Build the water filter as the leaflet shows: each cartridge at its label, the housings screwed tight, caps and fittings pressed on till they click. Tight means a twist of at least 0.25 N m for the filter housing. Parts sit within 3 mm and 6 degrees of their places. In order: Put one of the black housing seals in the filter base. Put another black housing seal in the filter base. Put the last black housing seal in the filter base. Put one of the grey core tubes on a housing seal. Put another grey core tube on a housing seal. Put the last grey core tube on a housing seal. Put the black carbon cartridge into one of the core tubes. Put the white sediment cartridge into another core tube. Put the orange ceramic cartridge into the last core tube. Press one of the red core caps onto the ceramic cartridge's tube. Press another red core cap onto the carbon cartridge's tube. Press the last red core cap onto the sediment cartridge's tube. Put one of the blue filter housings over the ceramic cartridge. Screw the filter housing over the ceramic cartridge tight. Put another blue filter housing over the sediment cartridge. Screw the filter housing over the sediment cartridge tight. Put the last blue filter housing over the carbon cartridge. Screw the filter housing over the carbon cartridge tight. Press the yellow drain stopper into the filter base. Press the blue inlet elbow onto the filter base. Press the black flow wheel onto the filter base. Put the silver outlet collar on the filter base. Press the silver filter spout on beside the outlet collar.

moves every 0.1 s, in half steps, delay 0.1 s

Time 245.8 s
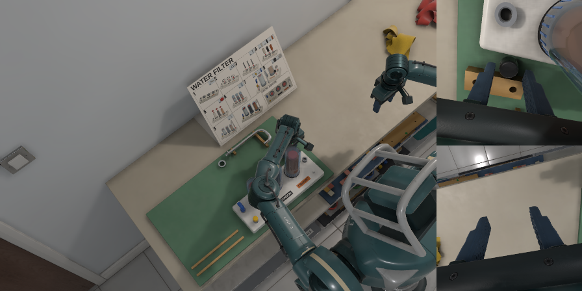C561 R598834460501600500422501438054e667802442 L517883444500600501423501437038e493809375

L500522500498500500500
hold
hold
hold
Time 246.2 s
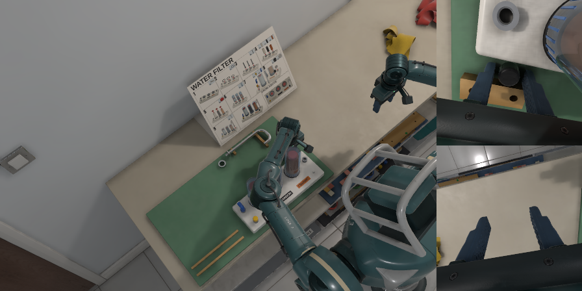C561 R599834460501600500422501438054e667802442 L517886444500600500423500437038e494812376

L500500500500500500462
hold
hold
hold
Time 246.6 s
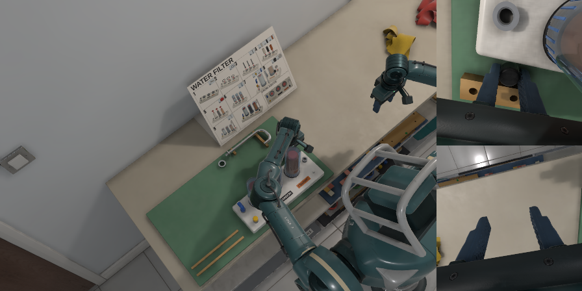C561 R598834460501600500422501438054e667802442 L517886444500600500423500437025e494812376

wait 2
L498486500
L498462500500496500500
L500432500500490500500e488458494
L502408500500484500500e490444492
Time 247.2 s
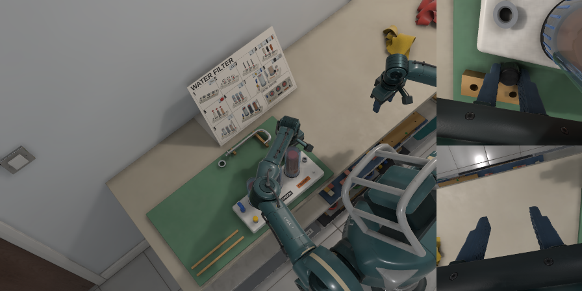C561 R598834460501600500422501438054e667802442 L517883444500600500423500436025e493810375

L500394500500482500500e492440492
L500390500500480500500e498438494
L504388496500478500500
L510388490500474498500
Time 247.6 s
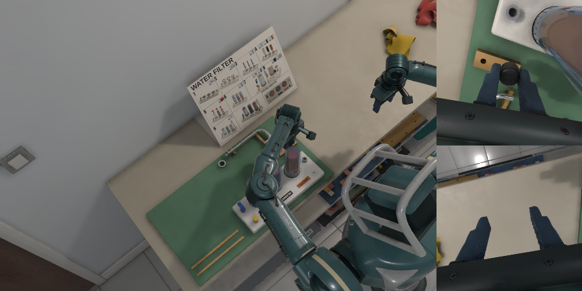C561 R598834460501600500422501438054e667802442 L517862444500600501432500427025e492798374

L518394478498472498500
L530404464498472500500e496438478
L547430447500472500500
L561466431500472500500
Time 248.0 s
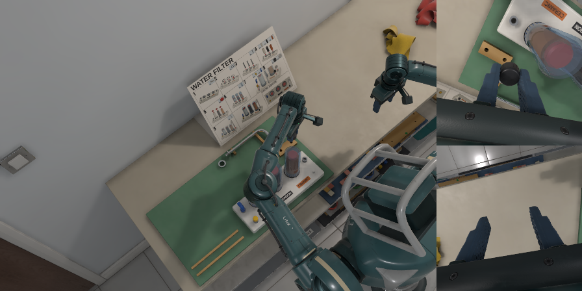C561 R598834460501600500422501438054e667802442 L521840440501600500447501415025e491786371

L565510427498472500500
L559550437498472500500
L545582451498472498500e492514500
L530600466500474498500
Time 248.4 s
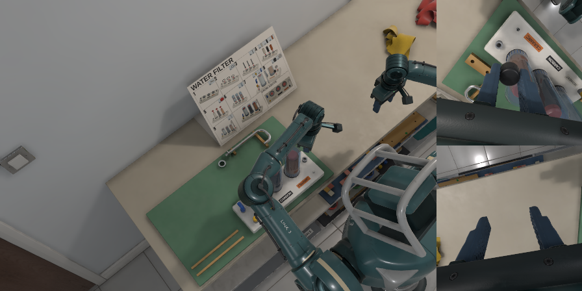C561 R599834460501600500422501438054e667802442 L533840426500600500465500406025e488781366

L518606480500474498500
L510610488500476500500
L506600494500482500500
L502578498500488500500e504534512
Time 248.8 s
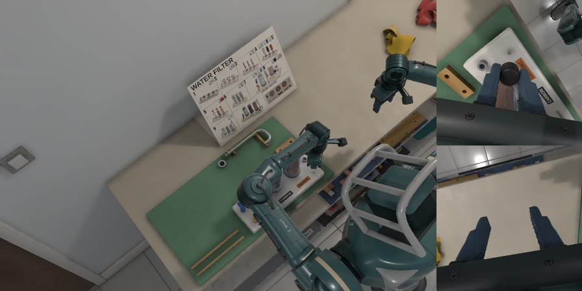C561 R598834460501600500422501438054e667802442 L538862421501600500483500401025e487789369

L500548500500492500500
L500522500
hold
hold
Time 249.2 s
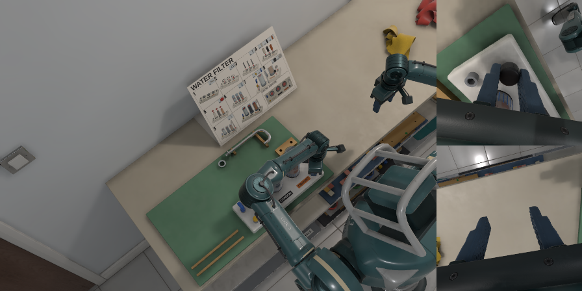C561 R598834460501600500422501438054e667802442 L538873421501600500490500401025e488794371

hold
L500516502
L500532504
L500538502
L500532500
